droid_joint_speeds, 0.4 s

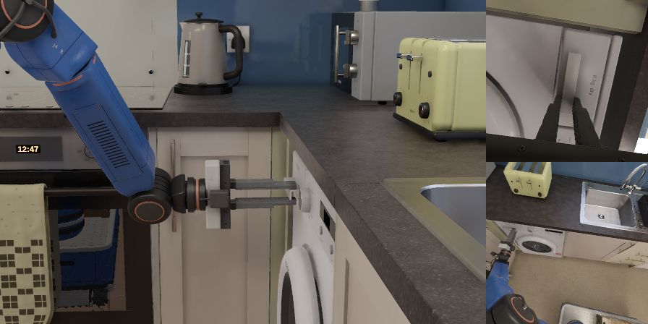R joints 30 38 105 -120 71 59, 918 -699 657, 9 -100 1, 0 1 100, 21. Camera -372 -662 997, 98 4 -21, 4 -100 0

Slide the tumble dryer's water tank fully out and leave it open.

[-0.09, -0.05, 0.12, 0.07, 0.08, 0.03, 1.00]
